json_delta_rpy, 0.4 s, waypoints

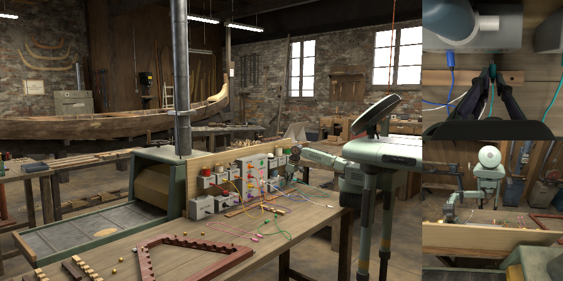R 764 -279 58, 24 0 -97, -1 -100 0, 13. Base. Camera -389 1554 698, 71 -69 -16, -70 -72 -2

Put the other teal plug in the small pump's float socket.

{"arm": {"position": {"x": 17.8, "y": -1.5, "z": -1.0}, "rotation": {"roll": -0.1, "pitch": -0.1, "yaw": -0.7}, "grip": 0.06}, "base": {"forward": -0.3, "left": -0.2, "turn_left": 0.0}}
